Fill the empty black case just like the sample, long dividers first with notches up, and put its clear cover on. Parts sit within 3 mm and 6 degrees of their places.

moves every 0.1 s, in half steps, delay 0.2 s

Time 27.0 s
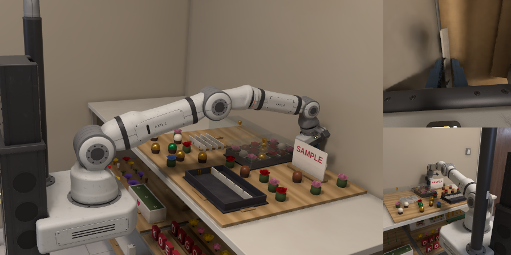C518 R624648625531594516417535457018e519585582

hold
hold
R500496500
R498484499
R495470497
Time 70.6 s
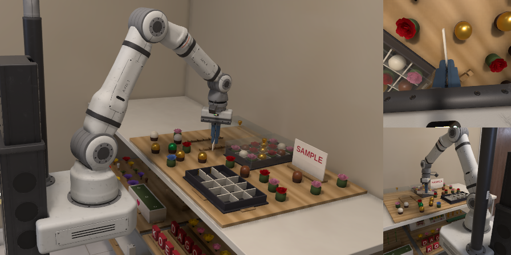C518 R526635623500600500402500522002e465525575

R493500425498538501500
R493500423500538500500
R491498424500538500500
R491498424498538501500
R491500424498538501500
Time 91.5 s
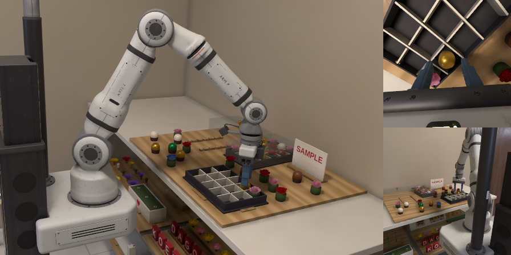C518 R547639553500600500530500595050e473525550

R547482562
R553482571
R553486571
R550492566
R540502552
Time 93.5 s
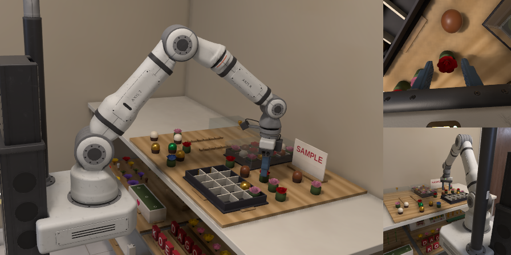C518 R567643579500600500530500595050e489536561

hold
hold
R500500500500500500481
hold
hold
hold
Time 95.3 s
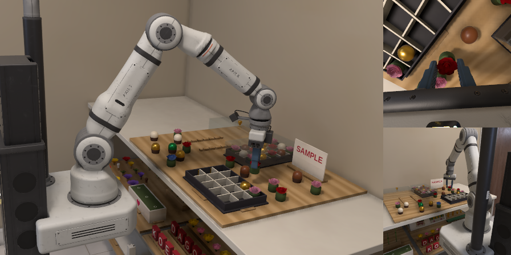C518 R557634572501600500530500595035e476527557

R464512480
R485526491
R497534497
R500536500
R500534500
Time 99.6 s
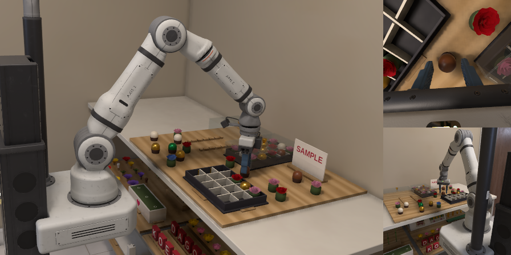C518 R551645587500600500530500595050e480530564

hold
hold
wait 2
R500490500
R500474500
R492460494
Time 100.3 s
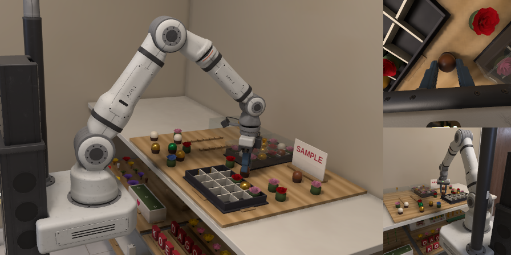C518 R551644587500600500530500595032e480530564

R480458485
R463462468
R445466454
R439476450
R447488456
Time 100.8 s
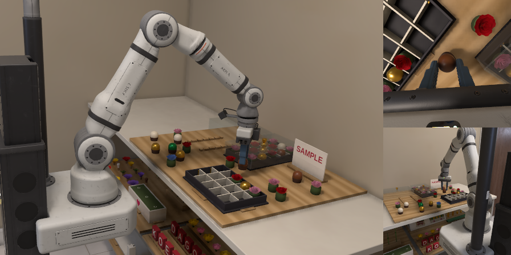C518 R547636584500600500530500595032e473526561

R466506472
R484524488
R497534497
R502538499
R500534500
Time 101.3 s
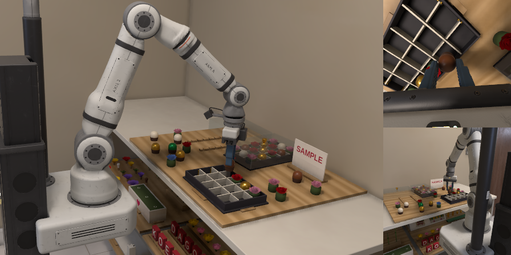C518 R536635574500600500530500595032e463521556

R500530500
R500520500
hold
hold
R500500500500500500518
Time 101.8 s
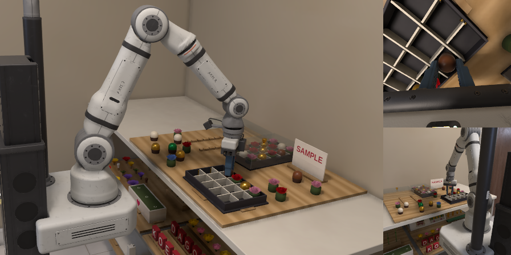C518 R536643574500600500530500595032e468523557

hold
hold
hold
R499496498
R500482500
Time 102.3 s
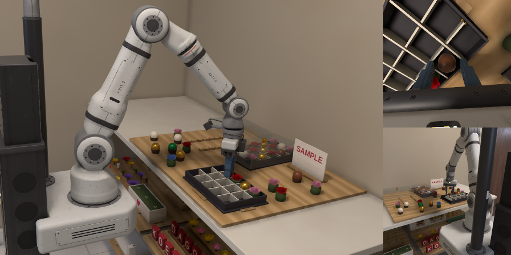C518 R536643574500600500530500595051e468523557

R502468499
R515466494
R532472488
R557478481
R578482474
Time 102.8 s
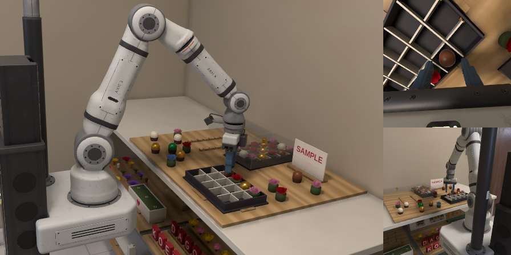C518 R537638574500600500530500595050e466522557

R590484466
R594484465
R591488468
R581494471
R557508479
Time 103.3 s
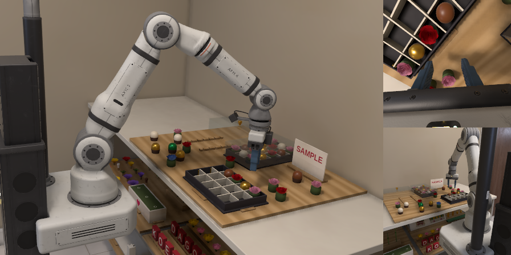C518 R558633566500600500530500595050e478528555

R532518488
R515514496
R504506499
R500500500
hold
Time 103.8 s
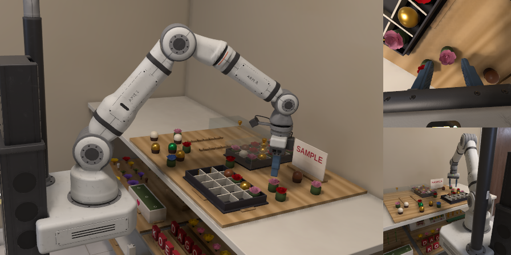C518 R571635561499600500530500595050e489534554

R500502500
R500512500
R500524500
R500532500
R498534501
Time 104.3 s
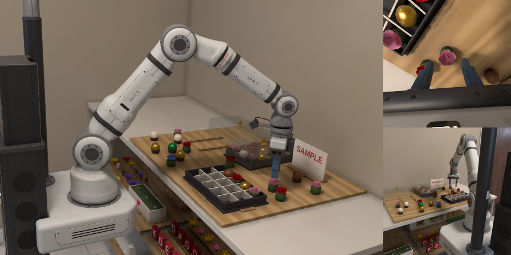C518 R571636561500600500530500595050e489535554

R498530501
R500522500
hold
R500502500
R500500500
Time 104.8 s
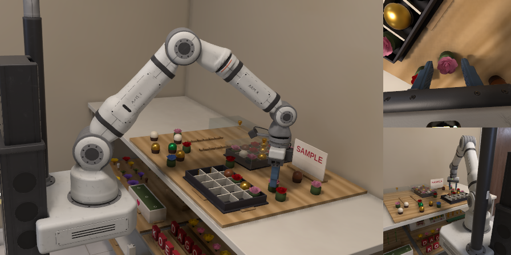C518 R571644561500600500530500595050e492537554

hold
R500500500500500500481
hold
hold
hold
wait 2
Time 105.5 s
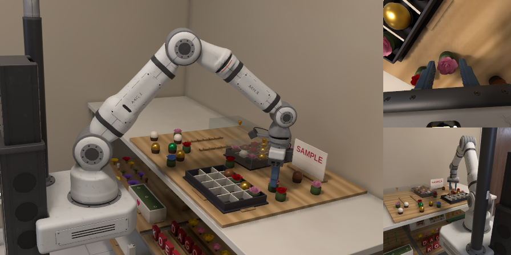C518 R571644561500600500530500595038e492537554

R500496500
R500480500
R496464501
R482456509
R466456519
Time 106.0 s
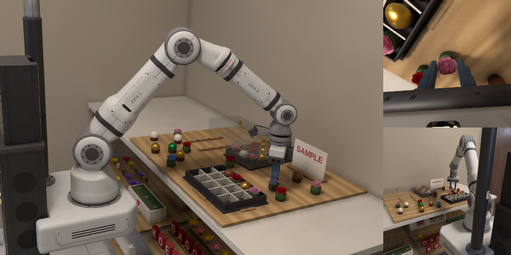C518 R572643562500600500530500595036e492537554

R441462534
R421472545
R408480551
R404488552
R404492554
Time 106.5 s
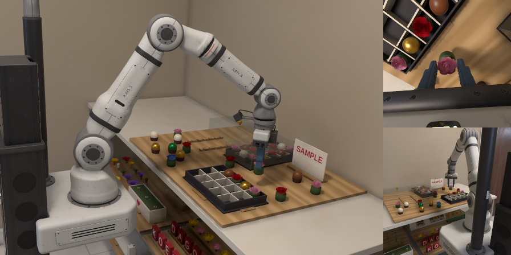C518 R557632570501600500530500595036e479528556

R408494553
R419502546
R437510535
R466522519
R487532507
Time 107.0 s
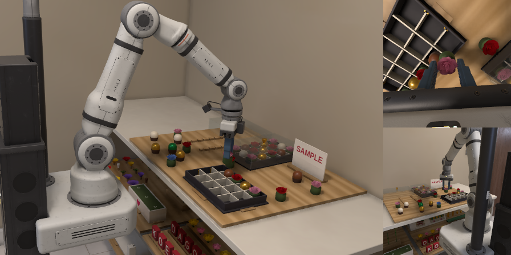C518 R533631583501600500530500595036e461521558

R499538502
R500538500
R499534498
R500526500
R500514500
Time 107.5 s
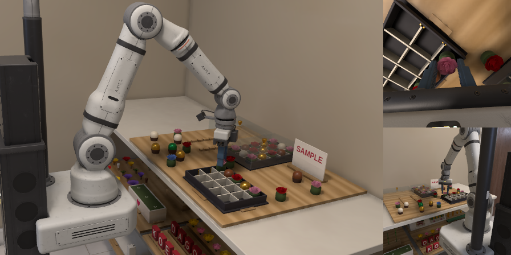C518 R530640585500600500530500595036e463521560

R500504500
hold
hold
R500500500500500500514
hold
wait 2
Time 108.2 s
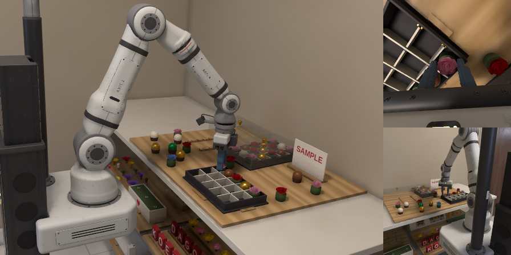C518 R530643585500600500530500595036e465522561

hold
hold
R498490501
R498472501
R492464508
R483472523
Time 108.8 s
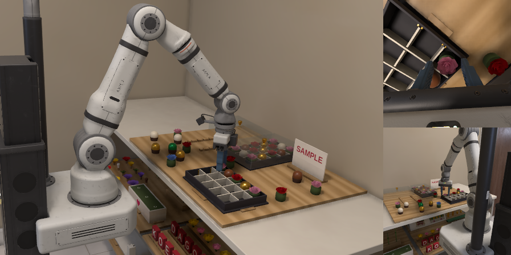C518 R530642585500600500530500595050e464522561

R468482543
R450490562
R437492576
R431494584
R429494586
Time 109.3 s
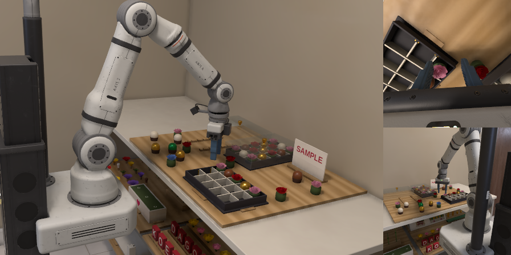C518 R523636594500600500530500595050e457520562

R429494586
R429494586
R431494586
R432494588
R430494588
